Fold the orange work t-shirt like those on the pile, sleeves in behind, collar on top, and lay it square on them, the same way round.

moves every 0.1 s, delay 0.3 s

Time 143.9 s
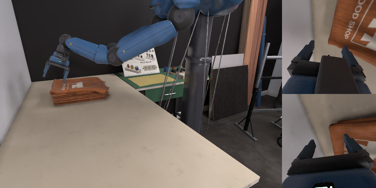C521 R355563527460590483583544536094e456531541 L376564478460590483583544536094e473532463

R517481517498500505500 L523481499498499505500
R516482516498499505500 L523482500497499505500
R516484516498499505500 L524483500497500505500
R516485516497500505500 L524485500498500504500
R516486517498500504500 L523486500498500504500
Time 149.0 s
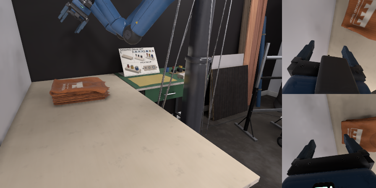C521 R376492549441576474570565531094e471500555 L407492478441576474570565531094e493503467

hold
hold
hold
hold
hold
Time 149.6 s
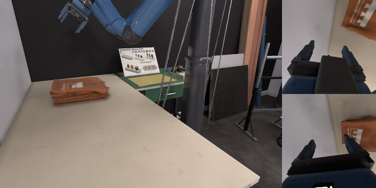C521 R376492549441576474570565531094e471500555 L407492478441576474570565531094e493503467

done
